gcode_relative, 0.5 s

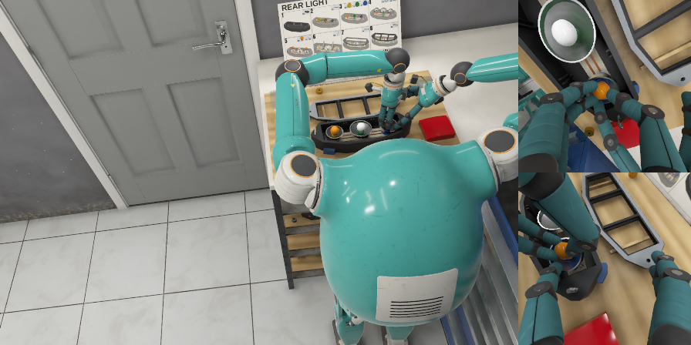R 441 -123 947, 23 64 -74, 94 -33 1, 126, tips 0 -72 147, 12 74 147, -12 74 147. L 397 -76 956, -2 0 -100, 85 -52 -2, 11, tips 0 11 143, 12 -18 146, -12 -16 146. Base. Camera -637 251 2099, 61 7 -79, -5 -99 -12

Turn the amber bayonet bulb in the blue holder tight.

T1 G91 G1 X-1.1 Y-5.0 Z4.8
T1 M100 (thumb) 0.0 -5.3 -1.8
T2 G91 G1 X0.0 Y0.0 Z0.0 A0.0 B0.0 C0.0 S0.0
T2 M100 (thumb) 0.0 -3.2 -2.5
T2 M100 (index) 0.0 3.5 -1.4
T2 M100 (middle) 0.0 3.4 -1.5
